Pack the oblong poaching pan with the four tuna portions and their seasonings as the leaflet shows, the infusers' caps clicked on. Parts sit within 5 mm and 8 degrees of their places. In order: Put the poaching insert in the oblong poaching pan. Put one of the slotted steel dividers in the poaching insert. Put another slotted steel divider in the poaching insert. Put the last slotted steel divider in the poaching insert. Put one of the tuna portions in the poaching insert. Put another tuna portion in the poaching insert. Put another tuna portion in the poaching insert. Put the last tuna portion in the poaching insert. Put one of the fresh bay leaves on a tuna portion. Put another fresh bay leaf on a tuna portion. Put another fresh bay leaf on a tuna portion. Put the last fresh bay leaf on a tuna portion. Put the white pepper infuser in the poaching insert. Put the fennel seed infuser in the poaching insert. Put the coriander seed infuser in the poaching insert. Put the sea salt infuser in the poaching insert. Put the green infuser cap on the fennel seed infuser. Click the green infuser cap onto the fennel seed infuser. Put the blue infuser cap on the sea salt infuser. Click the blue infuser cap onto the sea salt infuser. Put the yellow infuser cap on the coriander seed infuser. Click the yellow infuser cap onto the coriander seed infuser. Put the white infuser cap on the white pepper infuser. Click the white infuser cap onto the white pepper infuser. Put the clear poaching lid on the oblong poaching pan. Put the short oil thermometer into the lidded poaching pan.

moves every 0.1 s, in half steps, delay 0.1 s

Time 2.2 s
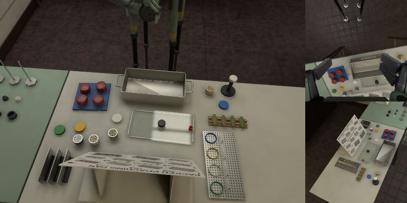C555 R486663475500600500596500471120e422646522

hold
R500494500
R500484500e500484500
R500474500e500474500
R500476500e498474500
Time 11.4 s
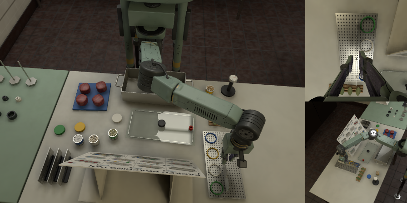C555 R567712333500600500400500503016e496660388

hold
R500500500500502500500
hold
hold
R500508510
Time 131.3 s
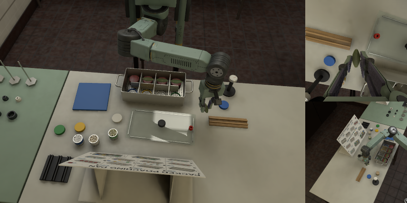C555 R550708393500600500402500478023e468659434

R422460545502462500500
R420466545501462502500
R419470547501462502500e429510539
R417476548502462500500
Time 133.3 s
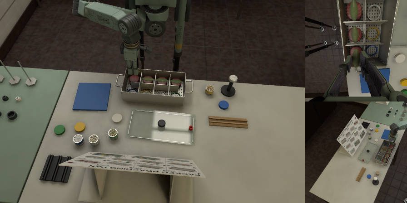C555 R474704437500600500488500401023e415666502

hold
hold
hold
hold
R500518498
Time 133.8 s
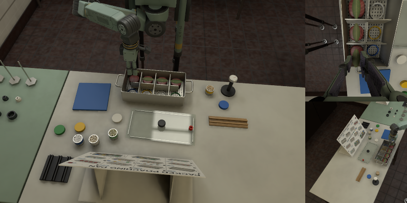C555 R474705438500600500489500401023e415667502

R500536498500498500500
R500546500
R502544500
R500534500
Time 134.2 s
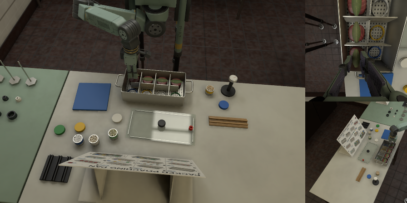C555 R474713438500600500490500400023e414671502

R500520500
R500508500
hold
hold
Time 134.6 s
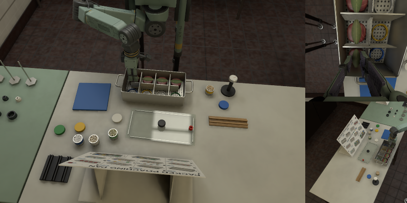C555 R474716438500600500490500400023e413672502

R500500500500500500507
hold
hold
hold
R500498500
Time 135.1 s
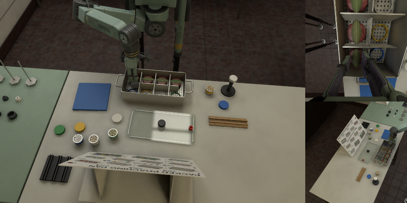C555 R474716438500600500490500400030e413672502

R500482500
R500462500
R500452500
R497454495
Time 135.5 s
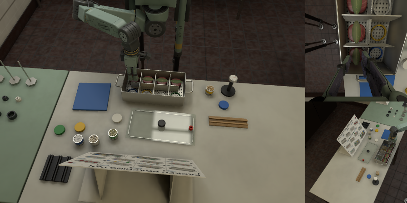C555 R474712438500600500490500400030e414670502

R489462479
R481466459500500500524
R468472433
R458474414
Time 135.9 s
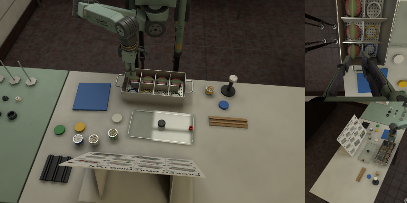C555 R471703432500600500490500400034e416666497

R452482405
R451486400
R450492398
R450498398
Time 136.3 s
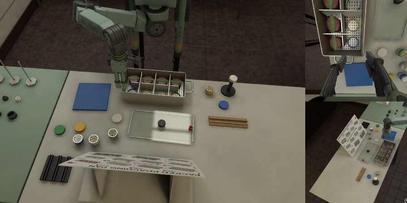C555 R462699412500600501490501401054e419665485

R450506398
R450510398
R450516398
R451520400
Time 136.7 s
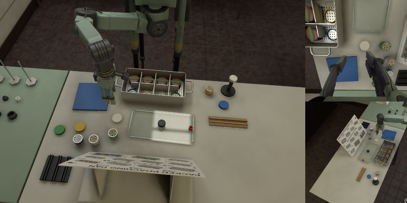C555 R452700392500600501490501401054e424667471

R451526400
R453532401
R457534410
R461536421
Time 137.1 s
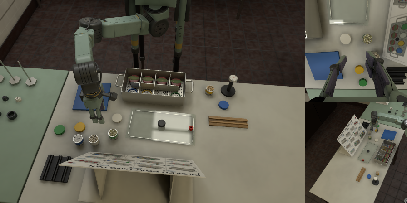C555 R442705372501600501490501401054e433670456

R467534437
R476532453
R484524470
R491520484
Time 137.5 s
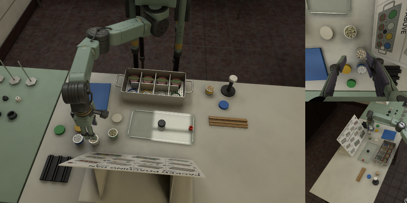C555 R436712360500600501490501401054e440673447

R497510493
hold
hold
hold
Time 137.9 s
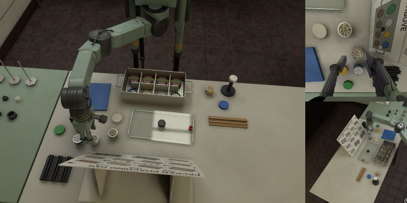C555 R435713359500600500490500400054e440673446

hold
R501512494
R504522493
R504530493
R502528499
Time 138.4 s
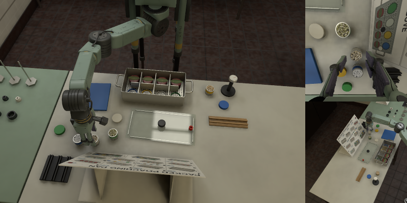C555 R436717357500600500490500400054e440675446

R500522500
R500514500
R500506500
R500502500
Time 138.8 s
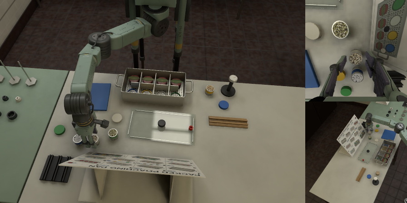C555 R436720357500600500490500400054e440677446

hold
R500500500500500500482
hold
hold
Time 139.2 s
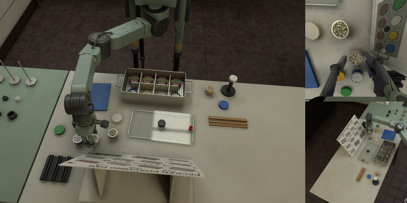C555 R436720357500600500490500401050e440677446

hold
hold
hold
R500500500500500500497
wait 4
R502484500
R503468503
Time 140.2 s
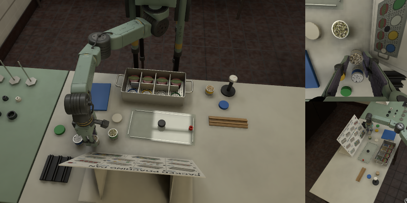C555 R436720358500600500490500401038e440676446

R516454512
R529452523
R544444539
R558438549
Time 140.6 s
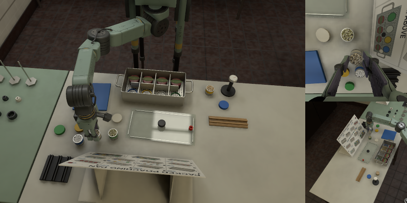C555 R441710362499600500490500400038e438671449

R567438557
R572440562
R574448562502502499500
R575454565
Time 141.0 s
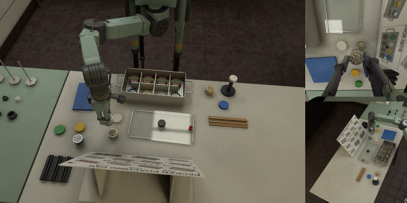C555 R455698374499600499490499401038e434665457

R581460566
R579466568
R581474568
R582482571
